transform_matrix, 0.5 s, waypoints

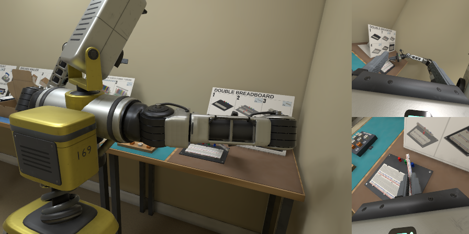R 535 -314 63, 60 50 -63, 64 -77 -1, 8. L 366 106 431, 31 -95 -7, -85 -31 42, 110. Base. Camera -423 -450 473, 89 34 -30, 37 -93 4
right matrix: 0.487 0.637 0.597 0.535 0.398 -0.770 0.498 -0.314 0.778 -0.005 -0.628 0.063; gripper: 0.008
left matrix: 0.418 -0.854 0.310 0.366 0.070 -0.310 -0.948 0.106 0.906 0.418 -0.070 0.431; gripper: 0.110
base: 0.000 0.000 0.000

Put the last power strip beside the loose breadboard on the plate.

right matrix: 0.299 0.882 0.363 0.543 0.554 -0.471 0.687 -0.291 0.777 -0.004 -0.630 0.062; gripper: 0.000
left matrix: 0.418 -0.854 0.309 0.366 0.070 -0.309 -0.948 0.106 0.906 0.418 -0.070 0.431
